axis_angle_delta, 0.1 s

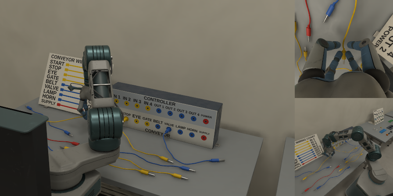R 573 188 891, 0 1 -100, 89 -45 0, 26, tips 0 -26 158, 27 0 158, 0 19 160, -18 0 159. Base. Camera -749 -604 1625, 86 33 -38, 37 -93 5

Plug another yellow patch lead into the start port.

position: 0.0 -1.5 0.1; rotation: 0.00 0.00 1.00 18.5; gripper: 1.2; thumb: 0.0 0.0 0.0; index: 0.0 0.0 -0.1; middle: 0.0 -1.4 -0.7; ring: 1.4 0.0 -0.7
base: 0.0 0.0 0.0
